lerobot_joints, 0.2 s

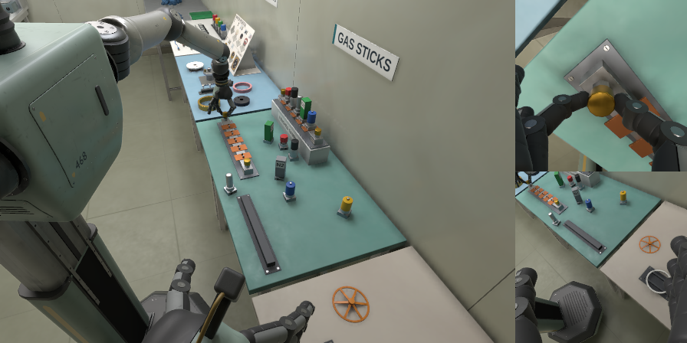R joints -15 80 42 125 -69 39 166, 422 -273 462, 25 77 -58, 91 -39 -13, 126, tips 0 -75 145, 23 74 147, 0 74 147, -23 74 147. L joints 75 85 -126 49 -45 30 -137, 247 808 72, 2 0 -100, 91 -42 2, 20, tips 0 20 144, 23 -79 145, 0 -18 146, -23 -78 145. Torso joints 896. Base. Camera 450 -425 798, -3 75 -67, 100 4 0
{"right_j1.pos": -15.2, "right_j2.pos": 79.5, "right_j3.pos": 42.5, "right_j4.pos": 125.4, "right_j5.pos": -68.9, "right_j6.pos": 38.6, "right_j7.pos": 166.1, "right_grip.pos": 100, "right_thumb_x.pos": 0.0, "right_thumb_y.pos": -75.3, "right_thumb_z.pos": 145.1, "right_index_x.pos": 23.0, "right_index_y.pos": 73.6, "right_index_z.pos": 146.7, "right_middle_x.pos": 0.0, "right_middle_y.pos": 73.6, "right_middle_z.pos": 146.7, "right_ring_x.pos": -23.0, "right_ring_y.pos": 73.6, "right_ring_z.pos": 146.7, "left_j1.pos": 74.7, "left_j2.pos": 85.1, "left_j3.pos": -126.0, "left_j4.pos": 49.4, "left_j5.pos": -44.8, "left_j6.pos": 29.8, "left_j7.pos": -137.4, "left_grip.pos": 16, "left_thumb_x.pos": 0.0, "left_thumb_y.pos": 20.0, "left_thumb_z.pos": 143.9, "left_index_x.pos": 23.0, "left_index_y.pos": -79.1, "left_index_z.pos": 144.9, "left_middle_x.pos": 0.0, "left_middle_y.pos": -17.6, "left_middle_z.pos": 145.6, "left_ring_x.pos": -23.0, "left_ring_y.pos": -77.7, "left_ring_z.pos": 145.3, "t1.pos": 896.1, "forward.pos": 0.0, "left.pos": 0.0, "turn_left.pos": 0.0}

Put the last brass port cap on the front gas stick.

{"right_j1.pos": -15.2, "right_j2.pos": 79.5, "right_j3.pos": 42.5, "right_j4.pos": 125.4, "right_j5.pos": -68.9, "right_j6.pos": 38.6, "right_j7.pos": 166.1, "right_grip.pos": 100, "right_thumb_x.pos": 0.0, "right_thumb_y.pos": -75.3, "right_thumb_z.pos": 145.1, "right_index_x.pos": 23.0, "right_index_y.pos": 73.6, "right_index_z.pos": 146.8, "right_middle_x.pos": 0.0, "right_middle_y.pos": 73.6, "right_middle_z.pos": 146.8, "right_ring_x.pos": -23.0, "right_ring_y.pos": 73.6, "right_ring_z.pos": 146.8, "left_j1.pos": 74.8, "left_j2.pos": 85.1, "left_j3.pos": -125.9, "left_j4.pos": 49.2, "left_j5.pos": -45.0, "left_j6.pos": 29.8, "left_j7.pos": -137.3, "left_grip.pos": 16, "left_thumb_x.pos": 0.0, "left_thumb_y.pos": 20.8, "left_thumb_z.pos": 143.9, "left_index_x.pos": 23.0, "left_index_y.pos": -78.8, "left_index_z.pos": 145.1, "left_middle_x.pos": 0.0, "left_middle_y.pos": -18.2, "left_middle_z.pos": 146.1, "left_ring_x.pos": -23.0, "left_ring_y.pos": -78.1, "left_ring_z.pos": 144.6, "t1.pos": 896.1, "forward.pos": 0.0, "left.pos": 0.0, "turn_left.pos": 0.0}
